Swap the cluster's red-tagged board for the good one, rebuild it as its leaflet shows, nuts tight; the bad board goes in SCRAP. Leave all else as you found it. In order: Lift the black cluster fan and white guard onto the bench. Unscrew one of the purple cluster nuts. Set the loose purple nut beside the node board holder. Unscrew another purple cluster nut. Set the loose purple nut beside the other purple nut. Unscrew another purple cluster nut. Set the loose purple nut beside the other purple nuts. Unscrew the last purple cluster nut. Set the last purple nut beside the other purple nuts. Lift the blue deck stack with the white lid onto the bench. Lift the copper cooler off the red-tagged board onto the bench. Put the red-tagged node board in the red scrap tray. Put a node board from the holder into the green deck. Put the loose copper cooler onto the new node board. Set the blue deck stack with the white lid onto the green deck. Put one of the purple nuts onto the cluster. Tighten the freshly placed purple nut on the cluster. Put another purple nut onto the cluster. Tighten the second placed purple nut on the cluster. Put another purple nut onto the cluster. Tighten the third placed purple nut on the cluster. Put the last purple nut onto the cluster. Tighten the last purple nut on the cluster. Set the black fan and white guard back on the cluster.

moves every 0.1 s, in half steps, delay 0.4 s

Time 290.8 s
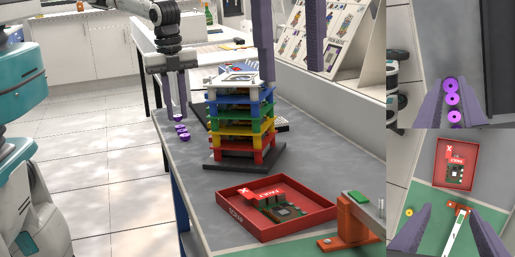C518 R531534408500600500593500538064e460474384 L482585550500600500597500524025e436504608

L527414420500392500500
L527412420500394500500
L528412417500394500500
L528420417500392500500e557462425
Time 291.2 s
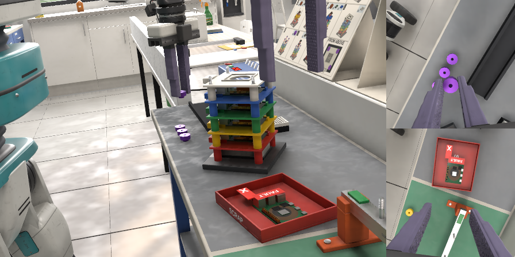C518 R531534408500600500593500538064e460474384 L488566535500600500560500580025e448500601

Re500500500 L528430417499392498500e547442425
L530450413499394498500e538440424
L532470406499394498500e535460416
L534490405499396498500e531482412
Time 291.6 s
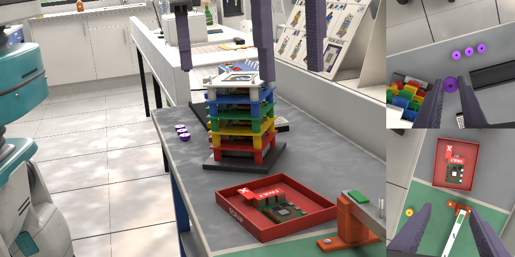C518 R531534408500600500593500538064e460474384 L493546517500600501484499599025e462495586

L534506405499400498500e526494411
L527512422499418498500e516498428
L519510446498442497500
L511506472498468497500
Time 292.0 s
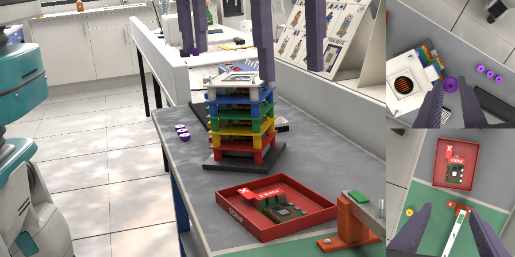C518 R531534408500600500593500538064e460474384 L500537497499600501418499557025e471484567

hold
L502502499
hold
hold
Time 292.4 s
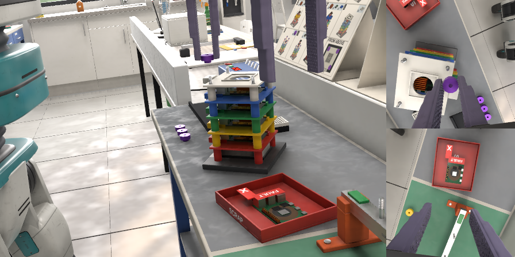C518 R531534408500600500593500538064e460474384 L505538482500600500400500506025e475483551

hold
L498510491500494500500
L498522484500488500500
L499528486500490500500
L501526492
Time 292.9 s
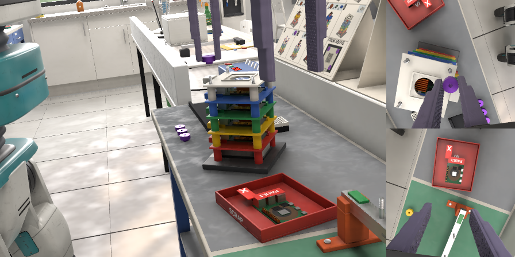C518 R531534408500600500593500538064e460474384 L505539481500600500400500504025e476483550

L500520497500498500500
L500518500
L500516500
L500514500
